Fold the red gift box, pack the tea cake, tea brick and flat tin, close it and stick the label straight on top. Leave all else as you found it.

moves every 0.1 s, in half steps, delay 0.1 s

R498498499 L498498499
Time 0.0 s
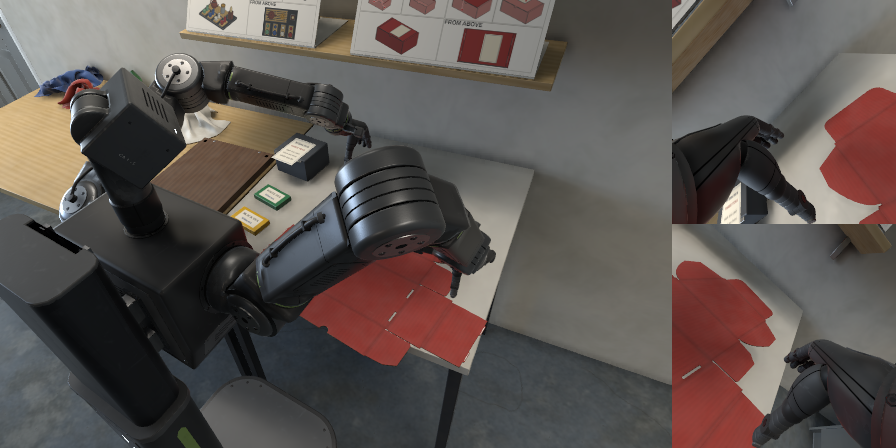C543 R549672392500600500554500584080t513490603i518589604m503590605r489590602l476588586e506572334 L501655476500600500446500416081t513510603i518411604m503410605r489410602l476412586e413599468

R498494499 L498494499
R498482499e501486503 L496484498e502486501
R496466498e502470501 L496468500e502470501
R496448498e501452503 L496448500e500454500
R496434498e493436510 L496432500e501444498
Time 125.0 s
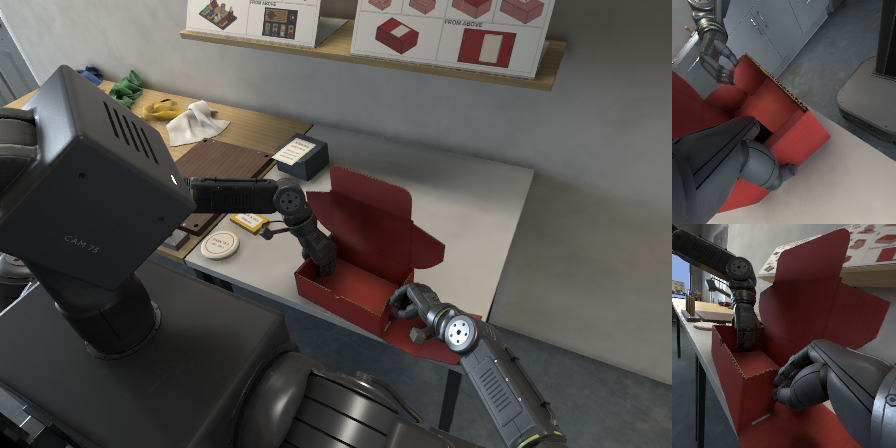C543 R514687386441575530504465594003t513531605i517547605m503547605r490548602l477549591e553648280 L473695420483598513422479559004t514469603i514453604m504452603r490453602l477455592e395627411

R534502450502522521500
R545502439500522520500t500498500i500502500m500502500r500502500l500502500 L497512501501498503500
R546502433501526522500t500492500i500508500m500508500r500508500l500508500 L499506502495500496500
R544502428501530527500t500487500i500513500m500513500r500513500l500510500 L498502499490500489500
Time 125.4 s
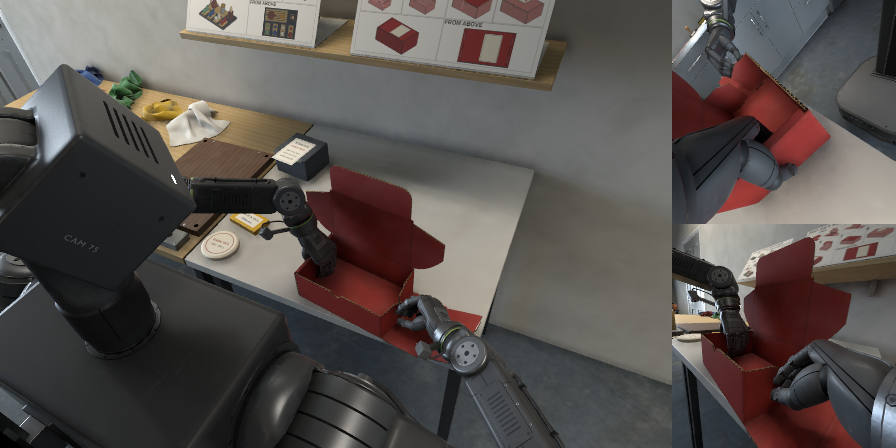C543 R520687378438568538519466592007t513529605i518549606m503549605r490550602l477552592e552646269 L473695420484598512422480559004t514469603i514453604m504452603r490453602l477455592e395627411

R540500422502534529500t500483500i500517500m500517500r500517500l500515500 L493500490
R541500420503536532500t500484499i500515499m500515500r500512500l500512500 L490502480494500493500
R539498419502538534500r500510500l501509500 L488504479500500500500
R540498417502538534500i500505500l501505500 L490508484506500507500
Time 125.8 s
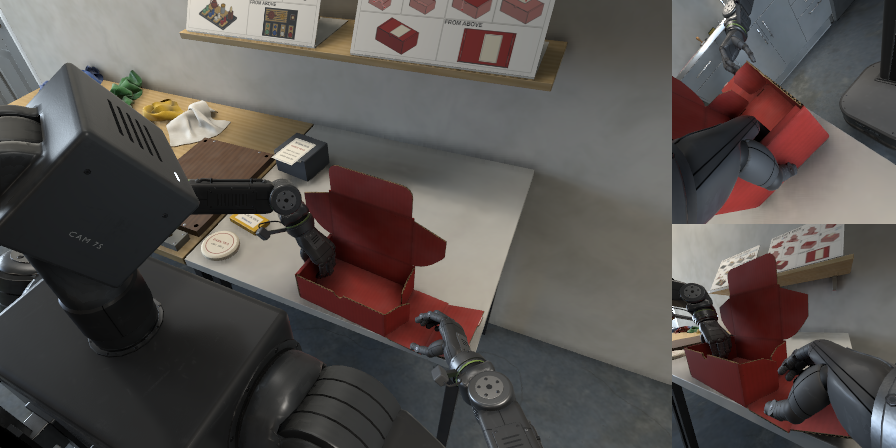C543 R525686369435559549538470587041t513513605i518566605m503566605r490566602l477566592e546647258 L472695418488599509421486560003t514468603i514452604m503452603r490454602l477455592e393628411

R539498419500538533500t500498500l500504500 L493512490508500510500
R541500420501538531500 L497514497510500511500t503471484i503517493r500503499
R540502422501538531500 L497514497507500510500
R540508422503538532500 L496514498
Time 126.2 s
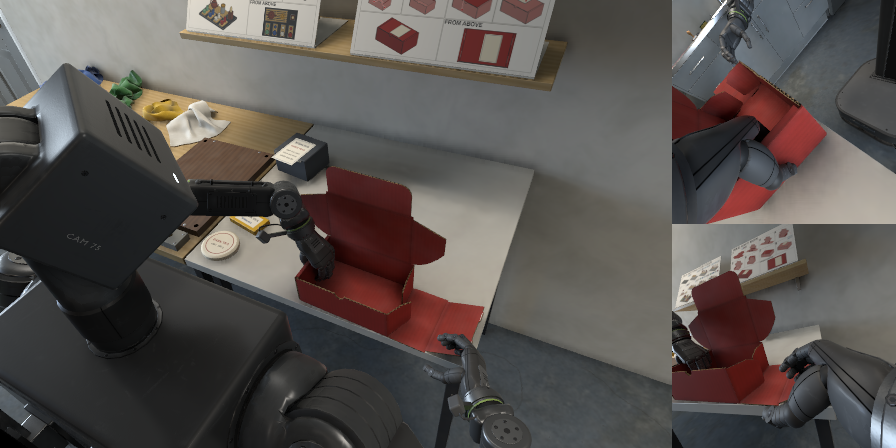C543 R533686355438546563562479576047t512509604i518570606m503569605r490570602l477571592e530648242 L472695417484598513422479560003t514468603i514452604m503453603r489455602l477455592e393627411

R539518425502538534500
R536526431501536531500e418510462
R525522450500528524500e443506476
R513514471e466504487
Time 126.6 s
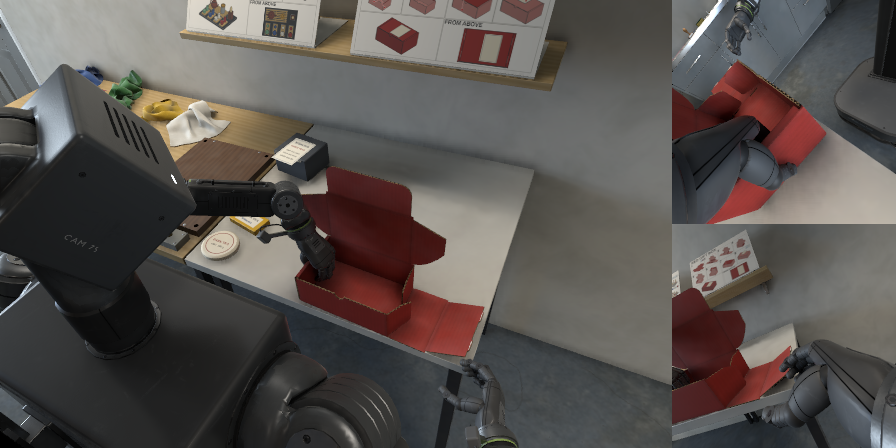C543 R539688345444536574577491563047t512509604i518569606m503569605r490570602l477571592e518650235 L472695417483598513423479560003t513468603i514452604m503452603r489455602l477455592e394627411

Re485502495
hold
hold
hold
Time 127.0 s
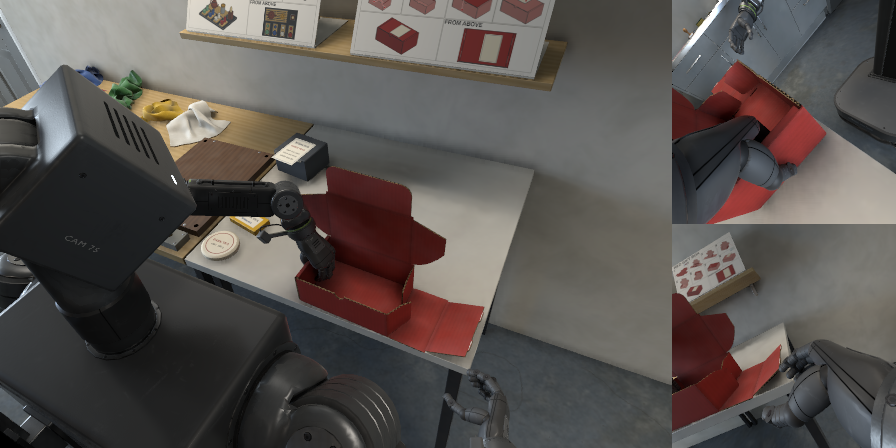C543 R540689344446535576580493560047t512509604i518569606m503569605r490570602l477571592e516650234 L472695417483598513423479560003t513468603i514452604m503452603r489455602l477455592e394627411

R482494525500494500500
R465488548499490502500
R450482570499484502500
R444480578499482502500
R444482580499482502500
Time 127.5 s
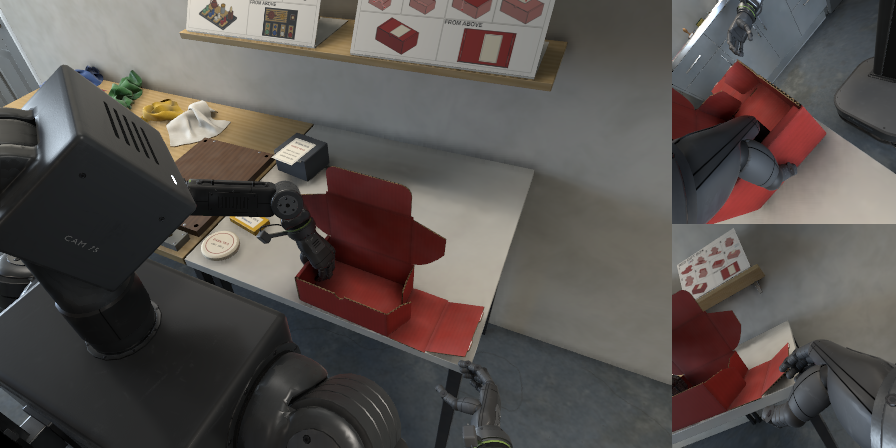C543 R536688349442534574577494563047t512509604i518569606m503569605r490570602l477571592e520650237 L472695417483598513423479560003t513468603i514452604m503452603r489455602l477455592e394627411

R443486581499482502500
R444494582497482503500
R446500583497480503500
R448506584497480503500
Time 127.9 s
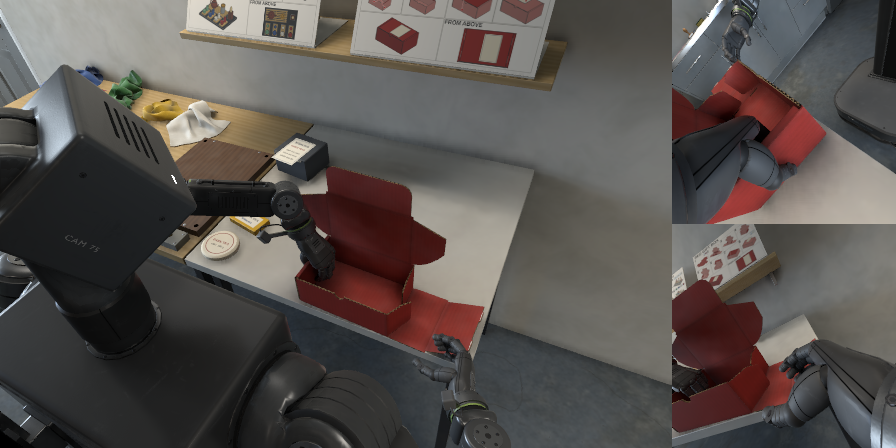C543 R527686361435534568571495570047t512509604i518569606m503569605r490570602l477571592e532651245 L472695417483598513423479560003t513468603i514452604m503452603r489455602l477455592e394627411

R449510582497482501500
R448506580497482503500
R450502571494484504500
R451500559494482504500
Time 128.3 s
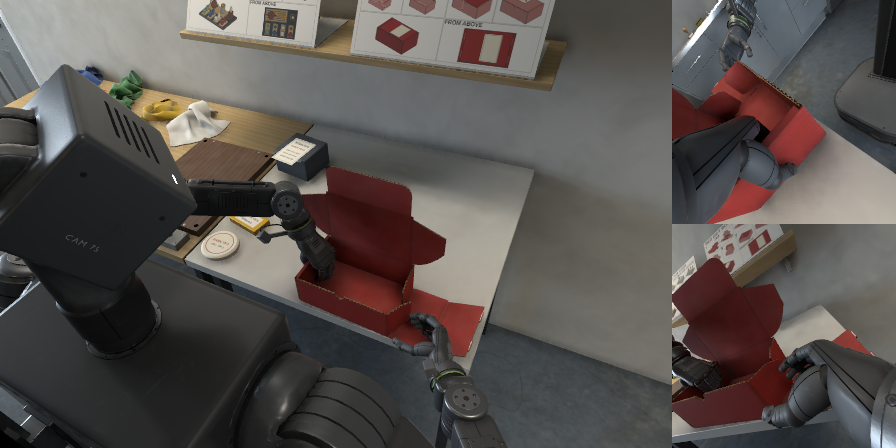C543 R517687375427533560563497578047t512509604i518569606m503569605r490570602l477571592e544652263 L472695417483598513423479560003t514468603i514452604m503452603r489455602l477455592e394627411

R452500546495482502500
R447500533496482500500
R442500520498484499500i499500500
R443500505498488499500
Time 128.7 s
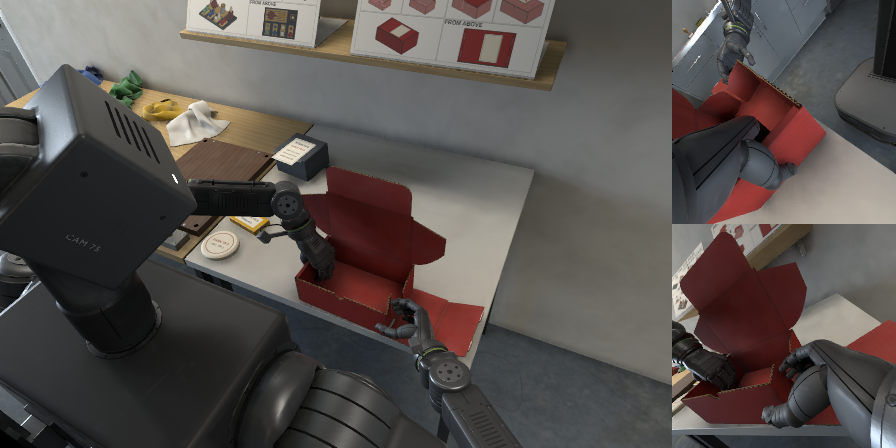C543 R509687382421533552555500583047t512509604i518569606m503569605r490570602l477571592e550650273 L472695417483598513423479560003t514468603i514452604m503452603r489455602l477455592e394627411

R447500491500490500500
R455500484500492500500 Li503515494m500506498r501503499
R464500479i500499499
R470500479500498500500e492506488
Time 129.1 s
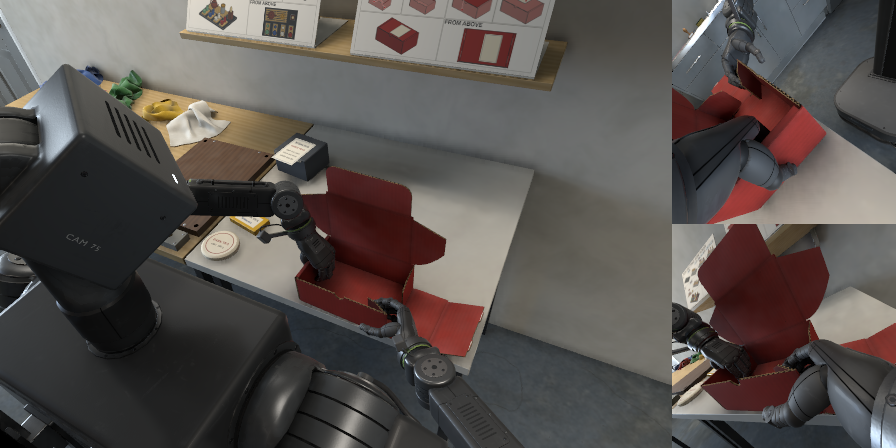C543 R501687381419534548551500586047t512509604i517570605m503569605r490570602l477571592e550650274 L472695417484598513422479560003t514468603i516451604m503452603r490455602l477455592e394627411

R475500482500504500500e490508484 Lt503472485e504498502
R478500485500508500500i501499500e487510485
R478500485500510500500e487510485 Lt502473486i499514494
R480500486500510500500i501498501e486510487
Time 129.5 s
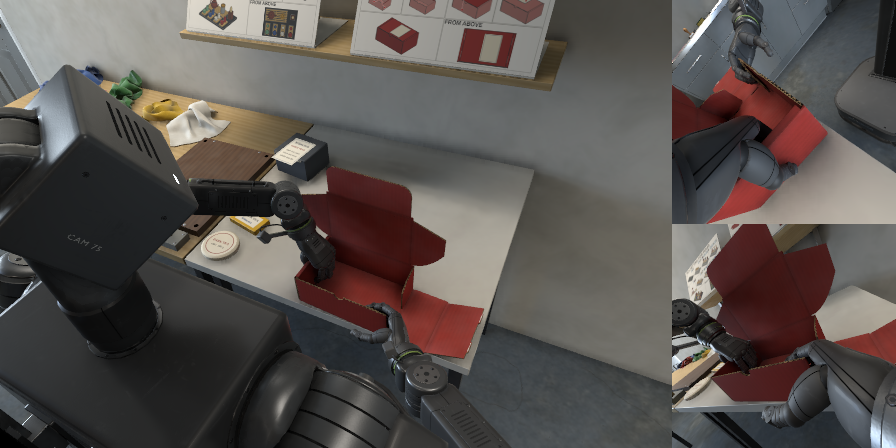C543 R498687379420534550553500585048t512509604i517570605m503570605r490570602l477571592e548651272 L472695417484598513422479559004t515468603i518452605m503453604r490454602l477455592e394627411

R480498486500510500500e486510487
R484500491500508500500 Lt502474487
Ri500496500m501498500
Rr500499499
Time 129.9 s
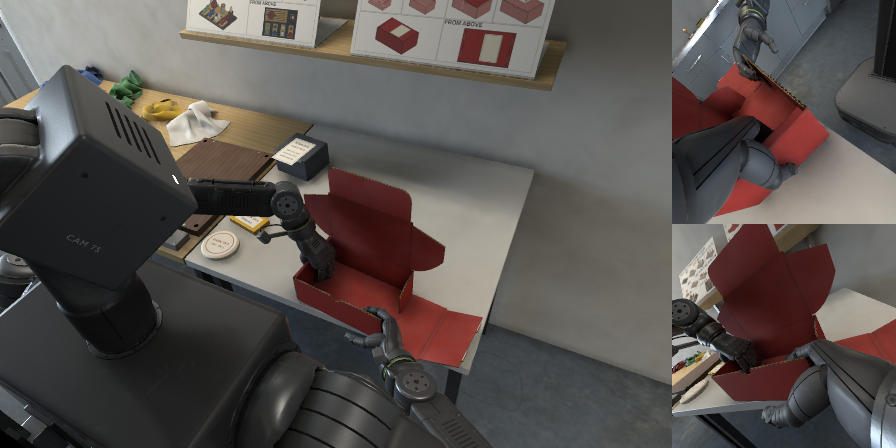C543 R496687377423534554557500582049t512509604i518571605m503571605r490570603l477571592e547652270 L472695417484598513423479560004t514468603i518452604m503452604r490454602l477455592e394627411

Rm500497500
Ri500495500
Rm500496500r500499500
Rr500498500
Ri499495500r500499500
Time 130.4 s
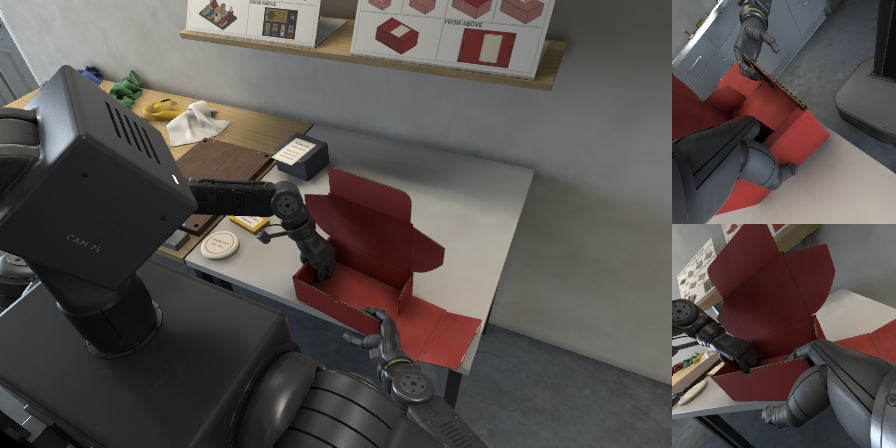C543 R495687377423534554558500582048t512509604i518570605m503570605r490570602l477571592e546653270 L472695417484598513423479560004t514469603i518452604m503452604r490453602l477455592e394627411

hold
hold
R520498509500504500500i500495500
R543498516500508500500
R569498508500514500500
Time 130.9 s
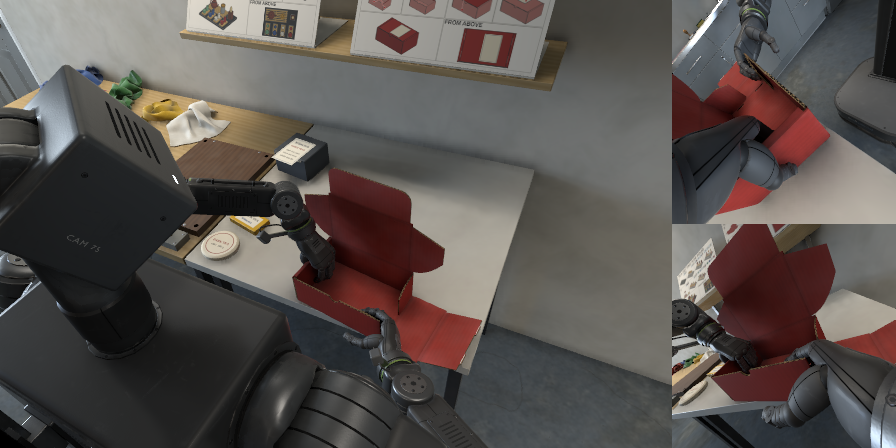C543 R496687377424534555558500581046t512509604i517568606m504568605r490569602l477571592e547653270 L472695417484598513423479560004t514469603i518452604m503452604r490453602l477455592e394627411

R585498488500520500500m500501500
R589494460501520498500i500499499m500502500
R586490438502520496500i500502500
R582486421503518497500i500504500
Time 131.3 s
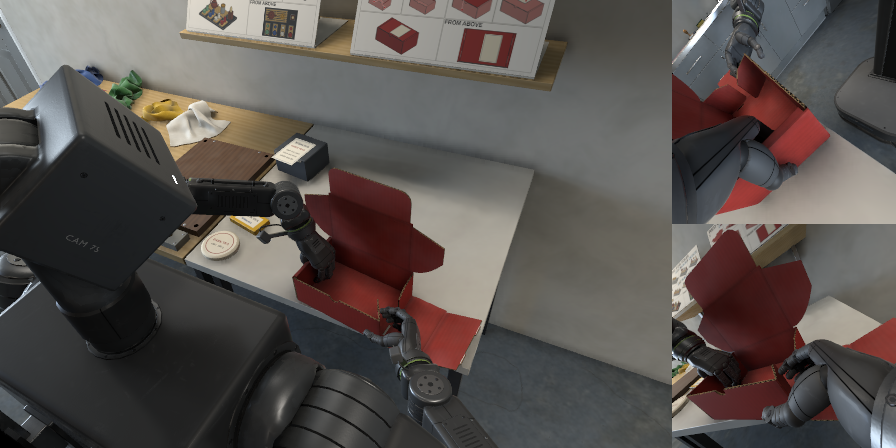C543 R509686375429534562565500576044t512509604i517565605m504568605r490569602l477571592e546650262 L472695417484598513423479560004t514469603i518452604m503452604r490453602l477455592e394627411

R579484415503518497500
R579486411503518497500
R578486406503518495500
R581492405503518495500e383504409
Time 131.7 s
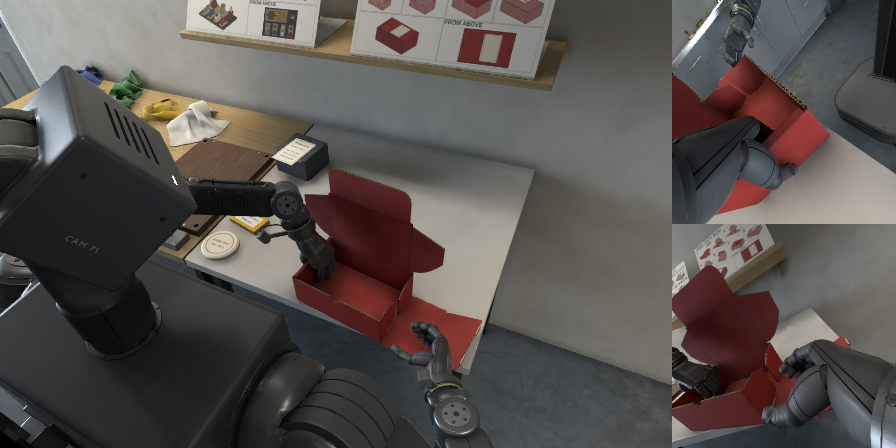C543 R522684363435533568572497569046t512509604i517569605m504569605r490569602l477571592e534648245 L472695417484598513423479560004t514469603i518452604m503452604r490453602l477455592e394627411

R581498405503518495500
R579518411504518495500
R574534420504518495500
R553536443
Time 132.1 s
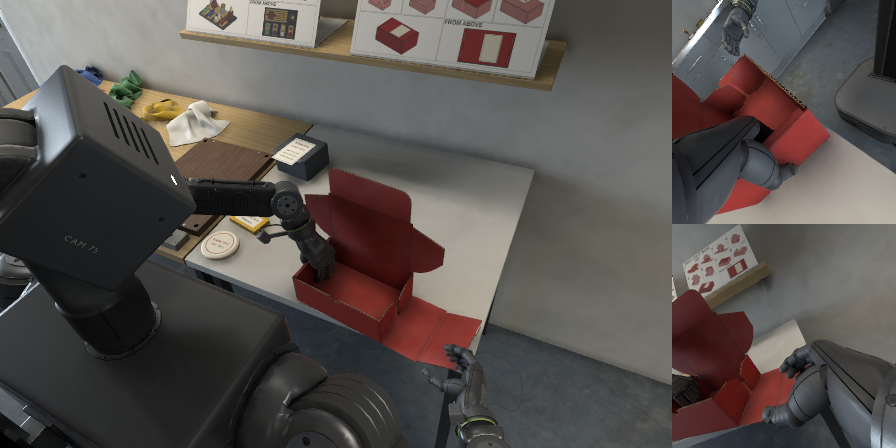C543 R534684350442534574578494563047t512509604i517569605m504569605r490569602l477571592e517651236 L472695417484598513423479560004t514469603i518452604m503452604r490453602l477455592e394627411

hold
Lt503473486
R504504495
hold
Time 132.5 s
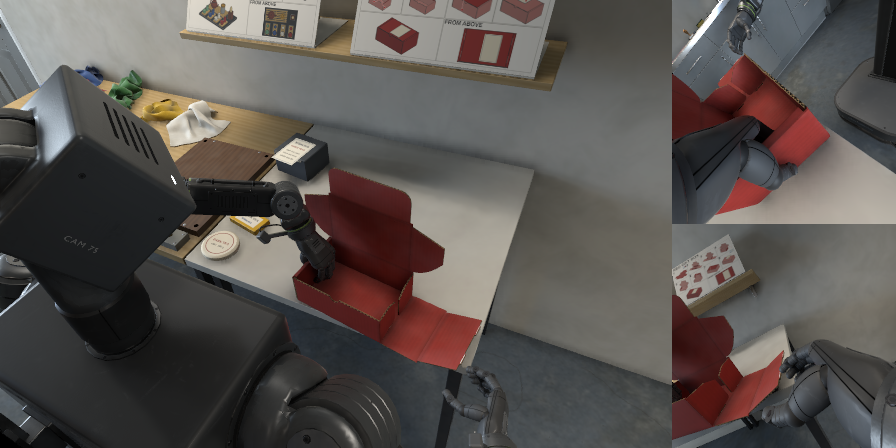C543 R540688344446534577580493559047t512509604i517569605m504569605r490569602l477571592e511654236 L472695417484598513423479560004t514469603i518452604m503452604r490453602l477455592e394627411

hold
R500526504
R501554507
R495572515
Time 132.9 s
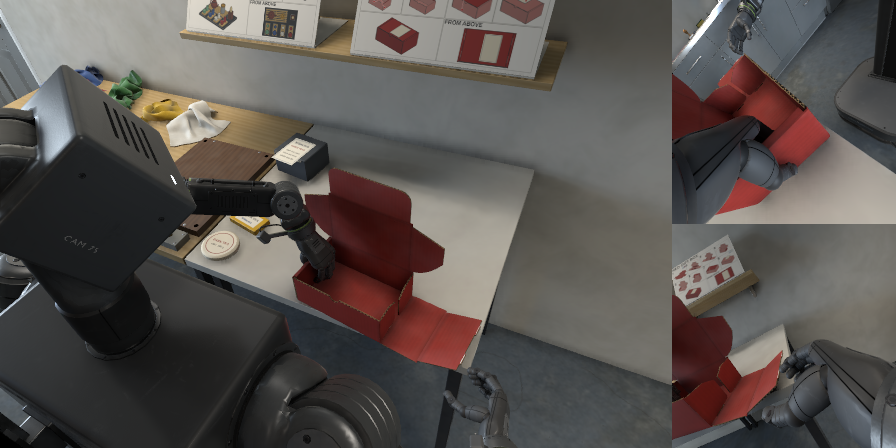C543 R540689344446534577580493559047t512509604i517569605m504569605r490569602l477571592e509656237 L472695417484598513423479560004t514468603i518452604m503452604r490453602l477455592e394627411

R485572522
R466550535e488530532
R454524543499498497500e494518522
R456492537505492489500e493514515
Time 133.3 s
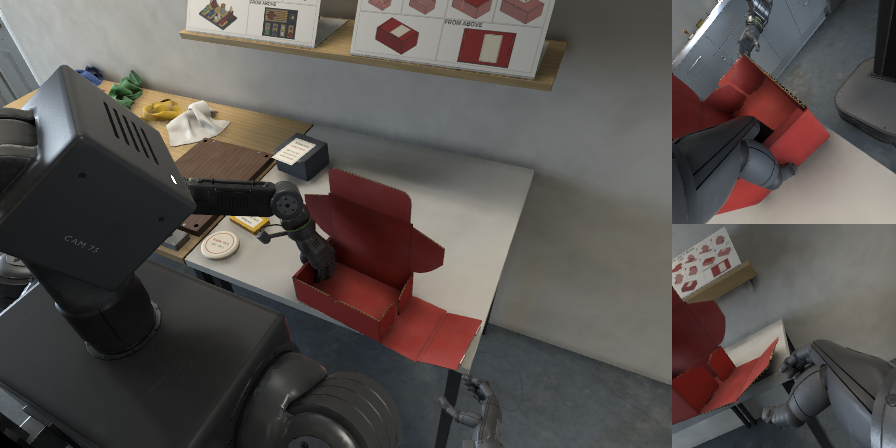C543 R537699348446533577580493559047t512509604i517569605m504569605r490569602l477571592e506662243 L472695417484598513423479560004t514468603i518452604m503452604r490453602l477455592e394627411

R470470526514486480500e485514513
R484464517515484476500e487514514
R492464512516484474500
R496468509514484475500
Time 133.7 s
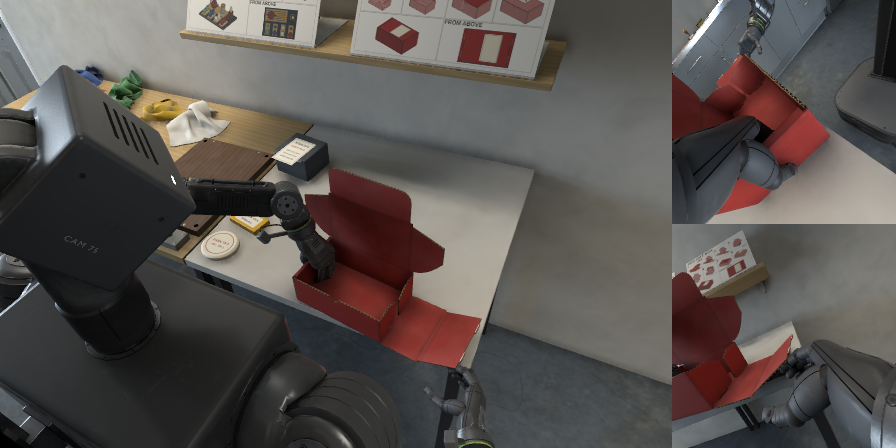C543 R533696352444534576575482563047t512509604i517569605m504569605r490569602l477571592e504664245 L472695417484598513423479560004t514468603i518452604m503452604r490453602l477455592e394627411

R498468510513484477500
R497464516514480474500
R497456525515474467500
R493450534515470463500
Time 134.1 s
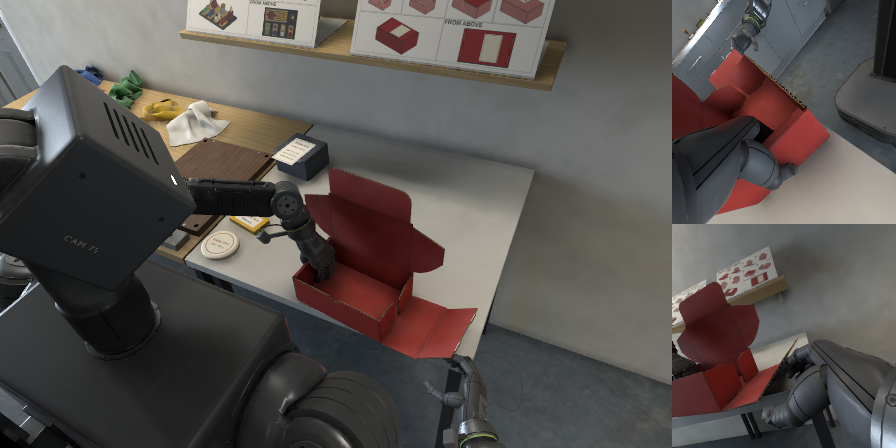C543 R532691354442536573566468568046t512509604i517568605m504569605r490569602l477571592e505665247 L472695417484598513423479560004t514468603i518452604m503452604r490453602l477455592e394627411

R490444541514468460500i501501500
R484444550510468459500
R480444557509468456500i501502500
R477446560509468456500
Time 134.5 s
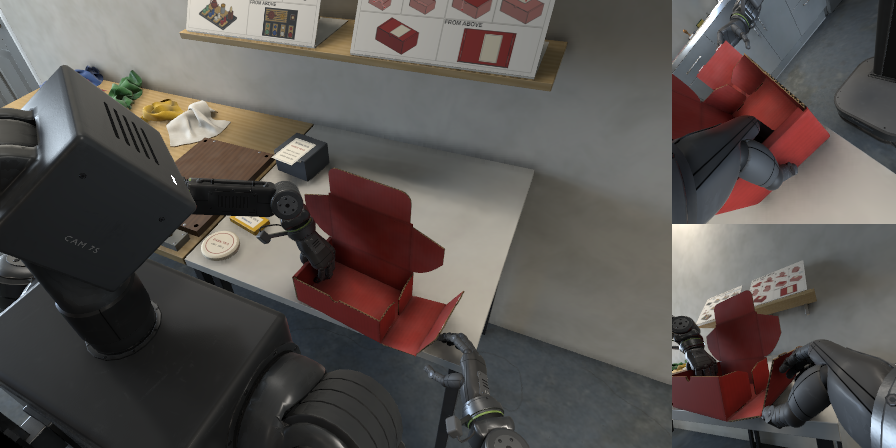C543 R530683360439544566545451575046t512509604i518568605m504569605r490569602l477571592e513666252 L472695417484598513423479560004t514468603i518452604m503452604r490453602l477455592e394627411

R472452562507468457500e577492544
R470458561507468457500i500502500e579490548
R469464558504468458500i500502500e580486552
R470472556502468457500e573486556
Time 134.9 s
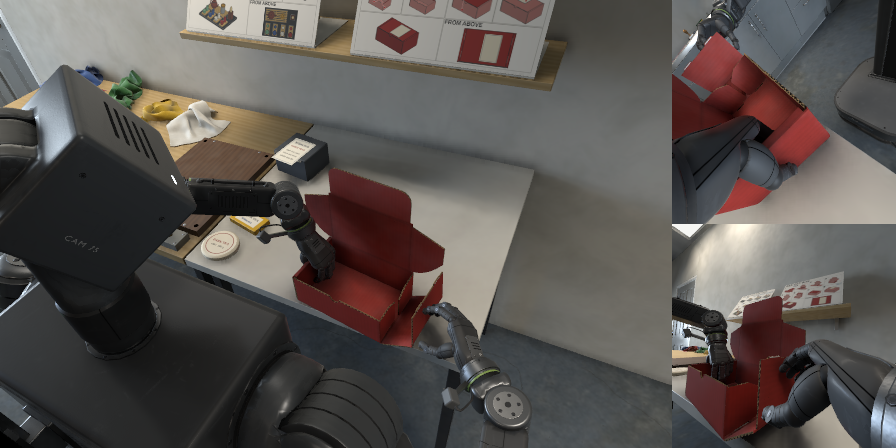C543 R526676369440555558519440578047t512509604i518569605m504569605r490569602l477571592e525665259 L472695417484598513423479560004t514469603i518452604m503452604r490453602l477455592e394627411

R469476552502466457500
R470482546500466456500
R473486540502466457500
R474488537500466456500
